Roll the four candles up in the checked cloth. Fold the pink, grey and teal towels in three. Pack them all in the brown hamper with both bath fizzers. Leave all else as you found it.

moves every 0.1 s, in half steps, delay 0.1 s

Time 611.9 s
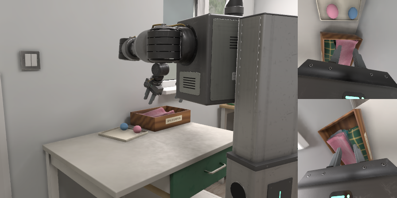C509 R548560645472591531547541422037e621498598 L498555604468586540440449561036e479484537

R581504444478524489500e542490504 L503488413489498496500e471436482
R583506445479526487500e542484502 L502488410491498496500e473438481
R583508445480528485500e540466503 L500490409491498496500e476440479
R584510446480530485500e540454503 L497494410491498496500e480440479
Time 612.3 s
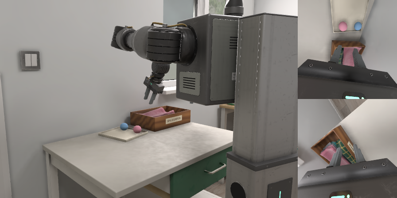C509 R565561633484596521534526410037e630495599 L498552587470589535438454563036e473473534

R582512447480532485500e539454500 L493496411491498496500e485440479
R573512452484530487500e530462499 L493498422493498497500e490446481
R559512461487524488500e522470498 L493500437494498498500e498452484
R537508478490514492500e513482499 L496502462e502468490
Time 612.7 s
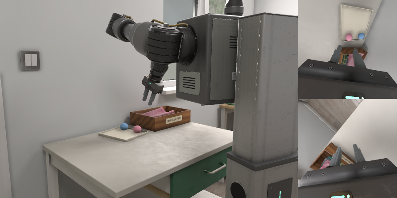C509 R580563623497599512516513402037e638486600 L497551570471591531436458565036e469461529

R515504491e502492501
R501502498498502499500e501498503
L500500500
hold
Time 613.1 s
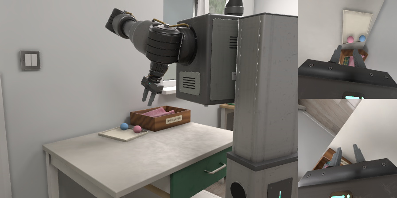C509 R584564621500600509512509401037e640484599 L497551567471591529436459565036e469456528

hold
hold
hold
R498500499
hold
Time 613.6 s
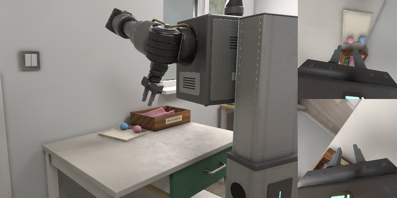C509 R584564621500600509512509401037e640484599 L497551567471591529436459565036e469456528

hold
hold
B500500503
B500500512
B500500526
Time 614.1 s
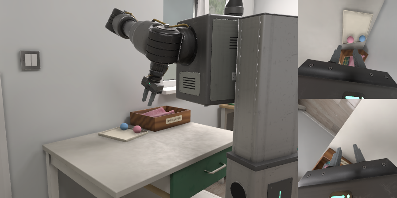C509 R583564621500600509512509401037e640484600 L497551567471591529436459565036e469456528

R496498499 L496500499 B500500540
R494498498 B500500551
R494498498 L495500496 B500500560
L497500497 B500500568
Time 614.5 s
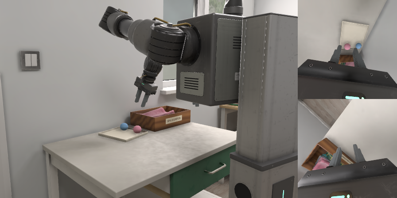C509 R566564621498600509522509403037e625484605 L486551557468591526429459558036e463456516

B500500575
R498498499500498500500 B500500578
L499500497 B500500578
B500500577
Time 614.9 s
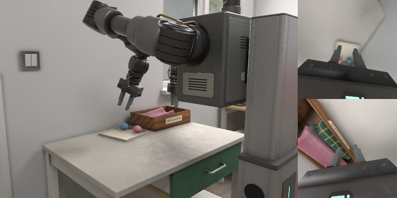C509 R532564614497600508543509410037e593484611 L467551535464591519419459541036e453456489

R501500498 B500500573
R503500499 B500500567
B500500559
R504500501 L502500501498500499500 B500500550
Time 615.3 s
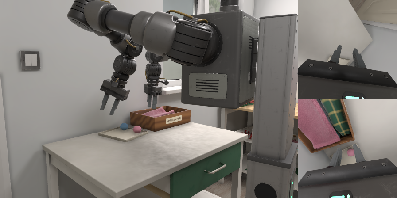C509 R500564600495600508561509422037e560484611 L454551509461591511412459523036e450456462

L501500503 B500500538
B500500526
R503500503 B500500513
R505500504500502500500 L503498503
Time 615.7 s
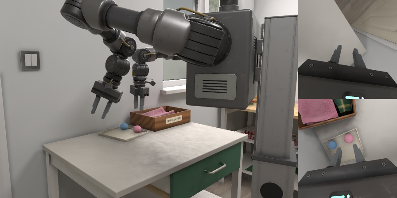C509 R484564590494600507570509430037e542484607 L449551494460592505409460512036e451457446

hold
hold
hold
hold
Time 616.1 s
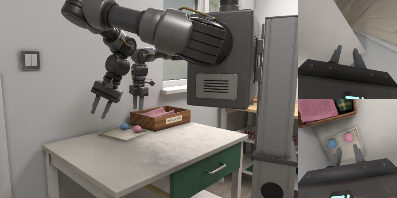C509 R484564590494600507570509429037e542484607 L449551493460591505409460512036e451456446

R500508500499500497526
R499520502495500496500e493500495 Le500500500
R497534503490500492500e484500491
R497540503489500491500e481500488 Le500498500
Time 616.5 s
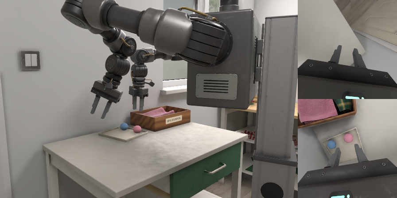C509 R484566590496600506570507429052e541484607 L449551493460591505409460512036e451456446

R497546503489500489500e476504486
R497546503489500489500e473506482
R497544503489500489500e470506479
R497542503489500491500
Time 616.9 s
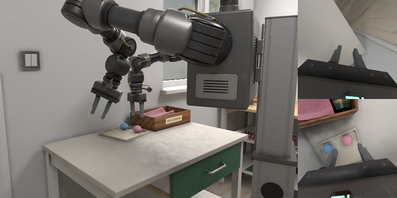C509 R483575591503600497570496429063e536485604 L449551493460591505409460512036e452456446

R497536503490500492500
R497526503493500495500
R497514501497500497500
hold
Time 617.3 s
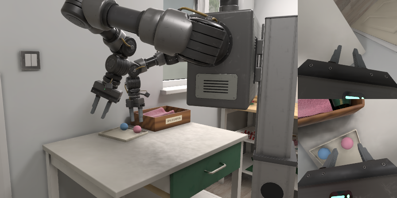C509 R482582591509599491570487430063e531488600 L449551493460591505409460512036e452456446

R501498498500500500500
hold
hold
R500506500
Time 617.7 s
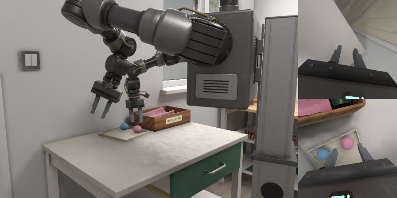C509 R482583591510599490570486430063e531489599 L449551493460591505409460512036e452456446

R503514499
R503522497
R503526497
R503530497
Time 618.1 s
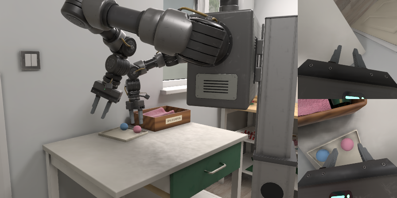C509 R483585591510599490570486430063e531490599 L449551493460592505409460512036e452456446

R503530497
R504530495
R504528495
R503522497
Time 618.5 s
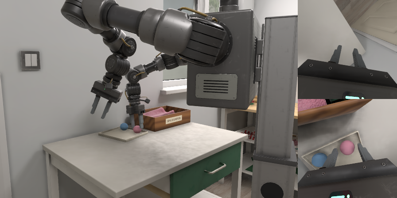C509 R483592590510599490570486430063e531494598 L449551493460591505409460512036e452456446

R501516498
R501510498
hold
hold
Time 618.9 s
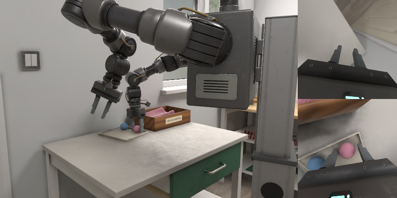C509 R484595590510599490570486430063e530497598 L449551493460591505409460512036e452456446

hold
R500500500500500500497
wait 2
R500498500500500500497
hold
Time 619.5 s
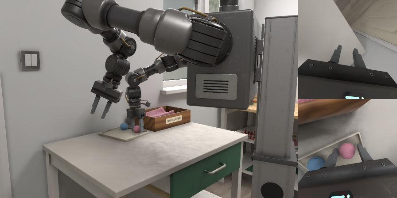C509 R484596590510599490570486430060e530497598 L449551493460591505409460512036e452456446

R500498500500500500497
hold
R500500500500500500497
hold
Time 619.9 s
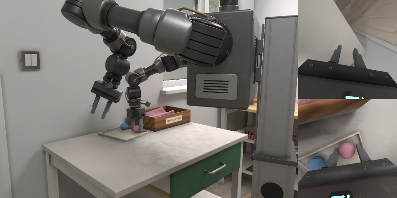C509 R484595590510599490570486430054e530497598 L449551493460591505409460512036e452456446

R501500498500500500497
hold
R500500500500500500497
hold
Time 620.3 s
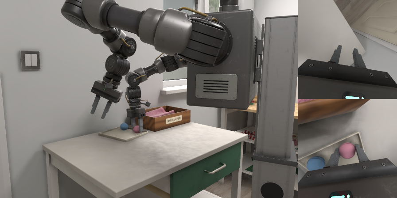C509 R484595590510599490570486430048e530497598 L449551493460591505409460512036e452456446

R500500500500500500497
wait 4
R500488500
R499474502
R497458503
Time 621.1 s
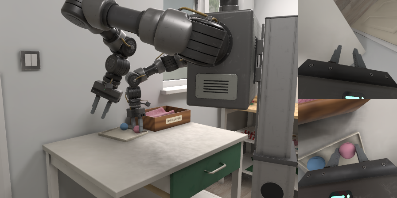C509 R484595590510599490570486430047e530497598 L449551493460592505409460512036e452456446

R499448504
R500442504
R504442506e512456513
R513438516e517444518
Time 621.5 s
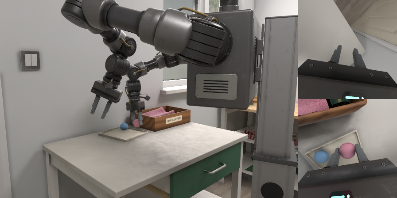C509 R483585591510599490570486430047e532491600 L449551493460591505409460512036e452456446

R524436525500500500500e528438522
R535442536
R545464544
R551478551
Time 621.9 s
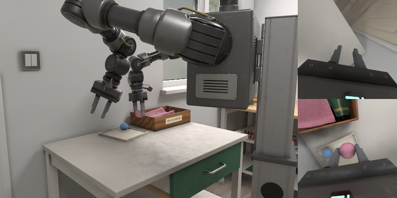C509 R488573595509599490570487430047e537479604 L449551493460592505409460512036e451456446

R555486557
R563492562499500497500
R570494567
R574494573499500497500
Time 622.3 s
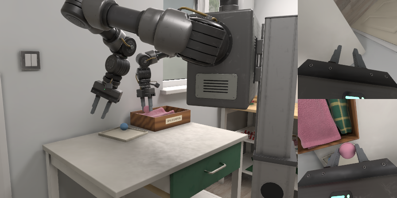C509 R499569607510599490570486430047e549477611 L449551493460592505409460512036e451456446

R577496576
R576496574498500499500
R575498571496500499500e553490517
R568498566e540494512
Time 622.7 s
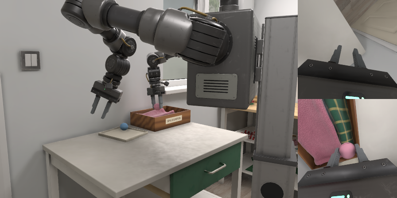C509 R515569622511599489570484430047e562477617 L449551493460592505409460512036e451456446

R564498565499500497500e535498510
R561500561
R560502559499500497500
R559502558499500497500
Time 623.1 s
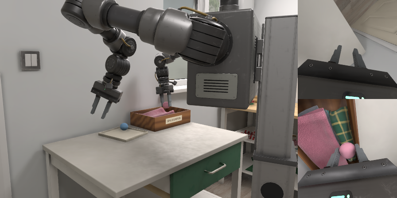C509 R528569636512598487569482430047e570476619 L449551493460592505409460512036e451456446

R559504556499500497500
R557506556499500497500
R556508555499500497500
R554508554499500497500
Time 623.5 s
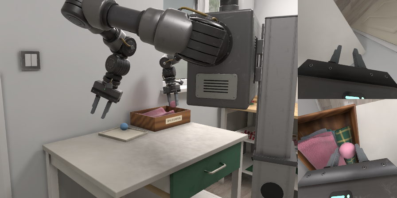C509 R541569648514598485569480431047e573478620 L449551493460591505409460512036e451456446

R553510551499500497500
R542508541499500497500
R529506529
R516502515
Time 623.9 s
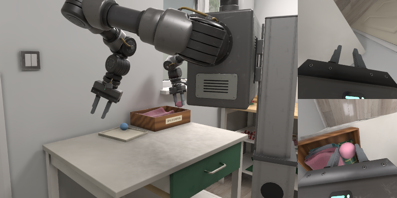C509 R551571658515598484569478431047e571482620 L449551493460591505409460512036e451456446

R507500505
hold
R500498500
hold
R500504500
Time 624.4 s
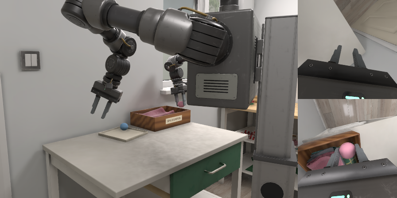C509 R553572660515598484569478431047e570483619 L449551493460591505409460512036e451456446

R501514496
R504528495
R504538495
R504544495
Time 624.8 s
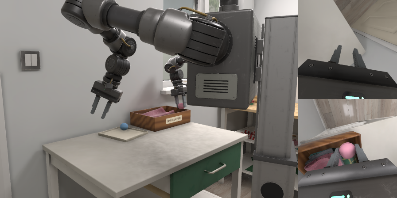C509 R554576659515598484569478431047e570484619 L449551493460591505409460512036e451456446

R503542497
R501540496501500498500
R501536496
R501534496
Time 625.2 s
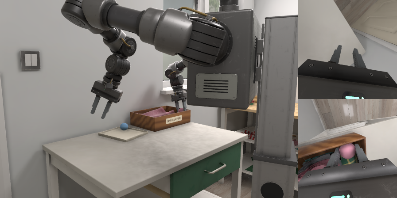C509 R554585659516597484569477431047e570490619 L449551493460591505409460512036e451456446

R503532499
R503530499
R501528496
R501522498
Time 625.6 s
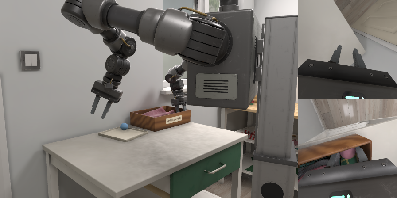C509 R555591658516597484569477431047e568495618 L449551493460591505409460512036e451456446

R501516498
R500508500
hold
hold
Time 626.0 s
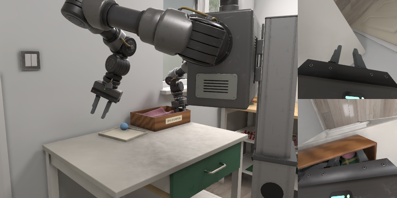C509 R555595658516597484569477431047e567498618 L449551493460591505409460512036e451456446

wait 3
R503502497499500502500
R504502495
R504502495
hold
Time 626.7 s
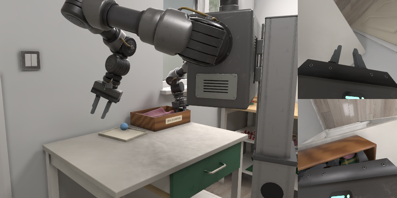C509 R555595658515597484569478431047e569498618 L449551493460591505409460512036e451456446

hold
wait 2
R502500501500500500507
hold
R500498500
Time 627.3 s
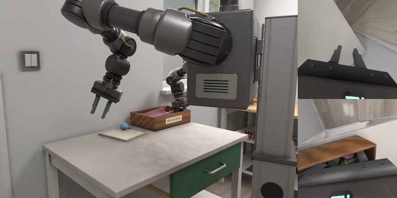C509 R555595658515597484569478431049e569498618 L449551493460591505409460512036e451456446

hold
hold
R501500498
hold
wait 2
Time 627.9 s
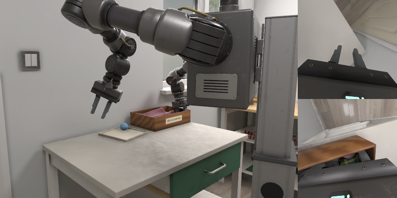C509 R555595657516597484569478431054e569498618 L449551493460591505409460512036e451456446

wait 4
R498496499
R497488501
R497478503
R496468505
R493462506
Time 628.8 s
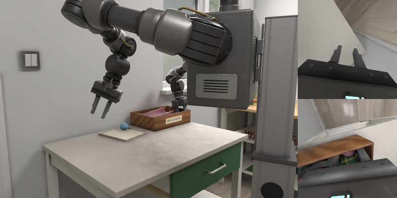C509 R555592658515597484569478431054e569496618 L449551493460591505409460512036e451456446

R493460506
R492458503
R489454500502498501500
R486448497504498501500
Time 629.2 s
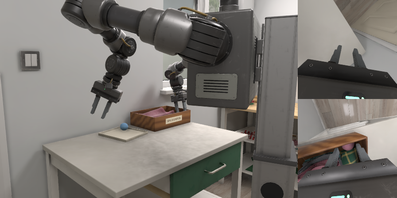C509 R553584659515598484569478431054e569491619 L449551493460591505409460512036e451456446

R483446495505500504500
R483454493
R488466493503500503500
R491482496
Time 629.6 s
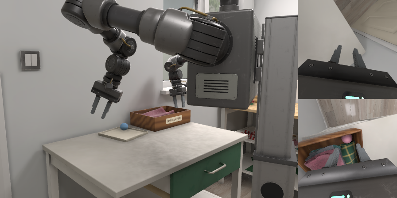C509 R550574658513598487570481431054e573483620 L449551493460591505409460512036e451456446

hold
hold
hold
R486496488501500503507
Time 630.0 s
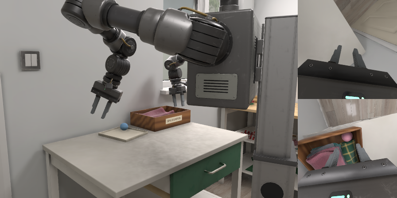C509 R549572658513598488570482431054e575482620 L449551493460591505409460512036e451456446

R467494476503500503500
R445490460506502507500
R431488451508502507500
R426486444508500507500
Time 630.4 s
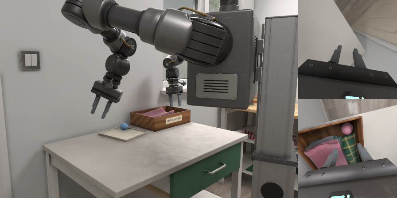C509 R541571652509599491570487430061e577480621 L449551493460591505409460512036e451456446

R423488445508500507500
R422492447508500507500
R422494447507500509500
R422496447505500509500
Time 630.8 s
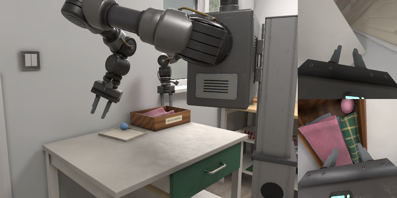C509 R525569641504600497570495429061e575479620 L449551493460591505409460512036e451456446

R422496447506500507500
R418498446506498507500
R414500446507498509500
R412502445505496509500
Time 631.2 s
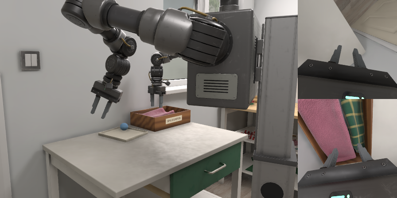C509 R509568630499600501571502429061e567479618 L449551493460591505409460512036e452456446

R412502445506494507500e432496475
R411502447506492507500
R413502448506492507500
R421504451506492507500
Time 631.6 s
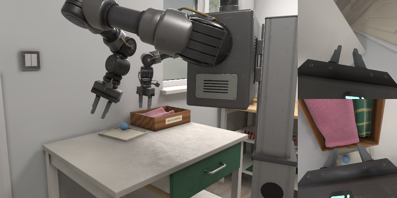C509 R490569619494600505574508433061e554479613 L449551493460591505409460512036e452456446

R428504458506492507500
R439506465504492506500
R446510468504494506500
R454520471505494504500
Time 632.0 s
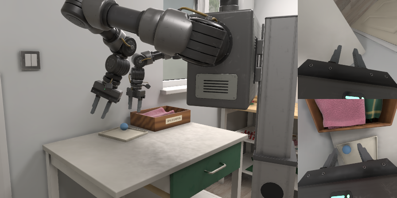C509 R476570610489599508577513437061e542481607 L449551493460591505409460512036e452456446

R458530475505494504500
R464540477503496503500
R469542481502496505500
R477538487
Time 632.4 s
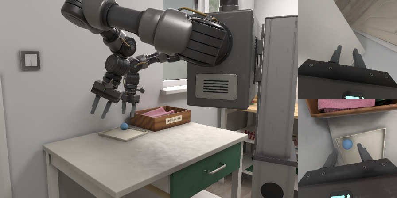C509 R468577605487599510578517440061e534485602 L449551493460591505409460512036e452456446

R488528493501498503500
R494516493
hold
hold
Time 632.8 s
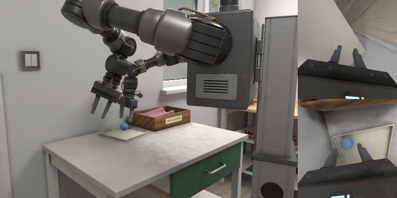C509 R465582603485598511579519442061e531489600 L449551493460591505409460512036e452456446

hold
hold
hold
R501498503
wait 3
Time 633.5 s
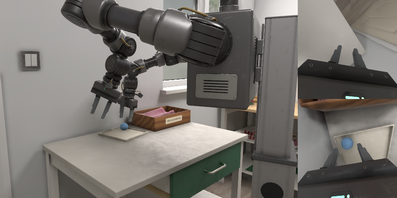C509 R465582604485598511579519442061e532489600 L449551493460591505409460512036e452456446

R497506501499500497500
R495514502498502495500
R493526501494504493500
R491532501495504491500
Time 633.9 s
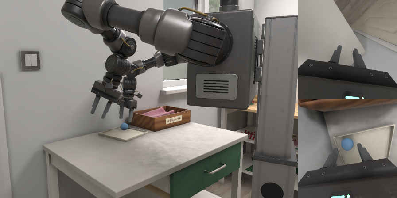C509 R465584604487599510579516441061e530490598 L449551493460591505409460512036e452456446

R492534503495502491500
R493532501
R497530503497500497500
R497528501
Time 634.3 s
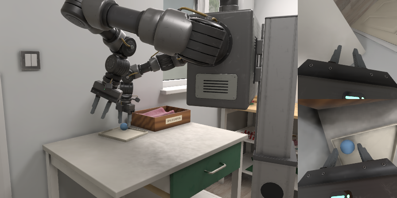C509 R463591605492599506579510439061e524495592 L449551493460592505409460512036e452456446

R499522502
R499516502
R500508500
hold
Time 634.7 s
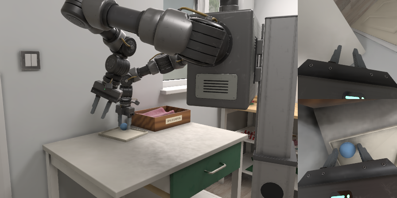C509 R463595605493600506579509439061e522499589 L449551493460591505409460512036e452456446

hold
hold
R500500500500500500497
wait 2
R500498500500500500497
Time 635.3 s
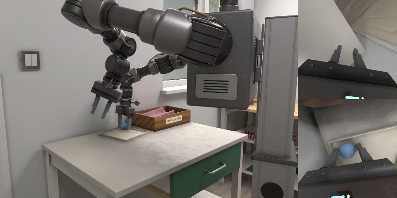C509 R463595605493600506579509439059e522499589 L449551493460591505409460512036e452456446

R500498500500500500497
R500498500500500500497
R500500500500500500497
R500500500500500500497
